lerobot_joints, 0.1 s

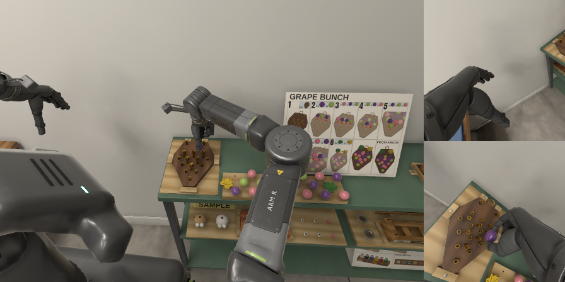R joints 108 21 -101 76 88 -75 52, 578 -76 101, -31 -2 -95, 95 5 -31, 14, tips 15 27 124, 16 68 125, 6 44 67, -10 41 59, -21 40 54. L joints -11 121 37 106 103 -66 36, 466 333 290, 0 0 -100, -100 0 0, 96, tips 15 12 123, 21 -106 124, 4 -106 125, -13 -107 122, -28 -104 102. Torso joints 240. Base. Camera -26 -205 714, 71 10 -70, 11 -99 -2
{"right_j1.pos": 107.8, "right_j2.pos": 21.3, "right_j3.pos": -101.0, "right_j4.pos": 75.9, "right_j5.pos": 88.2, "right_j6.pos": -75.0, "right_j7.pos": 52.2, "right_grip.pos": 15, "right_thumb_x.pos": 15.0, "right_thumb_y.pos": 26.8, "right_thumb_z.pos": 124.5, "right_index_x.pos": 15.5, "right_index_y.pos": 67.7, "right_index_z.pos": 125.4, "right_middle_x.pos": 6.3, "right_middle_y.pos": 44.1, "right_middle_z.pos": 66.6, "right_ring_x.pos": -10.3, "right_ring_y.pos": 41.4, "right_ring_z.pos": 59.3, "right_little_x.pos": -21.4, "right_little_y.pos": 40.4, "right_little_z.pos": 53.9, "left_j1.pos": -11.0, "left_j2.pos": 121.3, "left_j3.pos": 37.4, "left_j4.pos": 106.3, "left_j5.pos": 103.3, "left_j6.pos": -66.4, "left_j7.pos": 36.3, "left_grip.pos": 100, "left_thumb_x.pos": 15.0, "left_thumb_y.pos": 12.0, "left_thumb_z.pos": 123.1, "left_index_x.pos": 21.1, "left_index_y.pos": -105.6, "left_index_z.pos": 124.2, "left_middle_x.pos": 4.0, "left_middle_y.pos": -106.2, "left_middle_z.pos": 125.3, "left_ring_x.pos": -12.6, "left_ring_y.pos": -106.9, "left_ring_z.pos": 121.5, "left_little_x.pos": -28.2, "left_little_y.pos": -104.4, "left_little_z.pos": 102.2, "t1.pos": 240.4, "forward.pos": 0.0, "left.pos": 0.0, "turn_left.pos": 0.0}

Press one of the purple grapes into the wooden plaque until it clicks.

{"right_j1.pos": 105.8, "right_j2.pos": 11.4, "right_j3.pos": -100.0, "right_j4.pos": 63.8, "right_j5.pos": 88.3, "right_j6.pos": -75.1, "right_j7.pos": 50.3, "right_grip.pos": 0, "right_thumb_x.pos": 15.2, "right_thumb_y.pos": 31.6, "right_thumb_z.pos": 123.5, "right_index_x.pos": 15.4, "right_index_y.pos": 63.0, "right_index_z.pos": 124.4, "right_middle_x.pos": 6.2, "right_middle_y.pos": 44.1, "right_middle_z.pos": 67.0, "right_ring_x.pos": -9.7, "right_ring_y.pos": 41.0, "right_ring_z.pos": 59.8, "right_little_x.pos": -20.9, "right_little_y.pos": 40.4, "right_little_z.pos": 53.8, "left_j1.pos": -11.0, "left_j2.pos": 121.3, "left_j3.pos": 37.4, "left_j4.pos": 106.3, "left_j5.pos": 103.3, "left_j6.pos": -66.4, "left_j7.pos": 36.3, "left_grip.pos": 100, "left_thumb_x.pos": 15.0, "left_thumb_y.pos": 12.0, "left_thumb_z.pos": 123.1, "left_index_x.pos": 21.1, "left_index_y.pos": -105.6, "left_index_z.pos": 124.2, "left_middle_x.pos": 4.0, "left_middle_y.pos": -106.2, "left_middle_z.pos": 125.3, "left_ring_x.pos": -12.6, "left_ring_y.pos": -106.9, "left_ring_z.pos": 121.5, "left_little_x.pos": -28.2, "left_little_y.pos": -104.3, "left_little_z.pos": 102.2, "t1.pos": 240.4, "forward.pos": 0.0, "left.pos": 0.0, "turn_left.pos": 0.0}
